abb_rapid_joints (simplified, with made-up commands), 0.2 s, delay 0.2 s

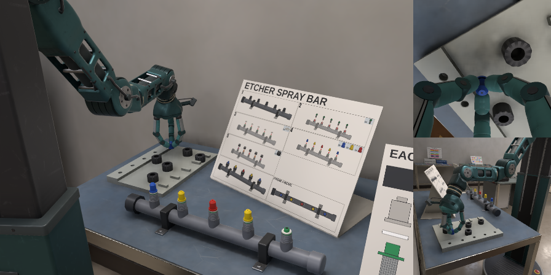R joints 13 31 62 15 -56 156, 607 -98 52, 0 0 -100, -99 -12 0, 10, tips 0 -13 152, 11 6 152, -12 7 152. Torso joints 744. Base. Camera -610 -416 556, 92 15 -37, 14 -99 -6
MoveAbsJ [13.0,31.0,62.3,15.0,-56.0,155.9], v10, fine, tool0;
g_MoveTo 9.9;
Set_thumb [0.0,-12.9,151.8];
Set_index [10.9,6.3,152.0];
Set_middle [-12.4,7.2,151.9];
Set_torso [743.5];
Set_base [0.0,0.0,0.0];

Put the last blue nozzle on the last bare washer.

MoveAbsJ [20.3,19.3,88.6,13.4,-70.4,159.5], v600, fine, tool0;
g_MoveTo 0.0;
Set_thumb [0.0,-5.4,148.3];
Set_index [-0.2,-0.2,145.6];
Set_middle [-2.0,1.5,146.3];
Set_base [0.1,0.1,0.0];
